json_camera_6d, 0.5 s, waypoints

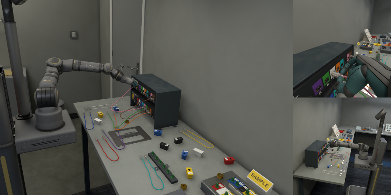R -66 -71 1513, 56 49 67, 63 28 -72, 2, tips 15 29 91, 15 48 92, 5 38 52. Base. Camera 706, 5 -93 -36
{"arm": {"position": [-0.066, -0.071, 1.513], "rotation": [0.542, -0.827, 0.150, 0.630, 0.282, -0.723], "gripper": 0.002, "thumb": [0.015, 0.029, 0.091], "index": [0.015, 0.048, 0.092], "middle": [0.005, 0.038, 0.052]}, "base": [0.000, 0.000, 0.000]}

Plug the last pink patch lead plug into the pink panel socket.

{"arm": {"position": [-0.055, -0.040, 1.426], "rotation": [0.451, -0.869, -0.205, 0.208, 0.325, -0.922], "gripper": 0.000, "thumb": [0.017, 0.044, 0.081], "index": [0.018, 0.033, 0.082], "middle": [0.005, 0.037, 0.053]}, "base": [0.000, 0.000, 0.000]}
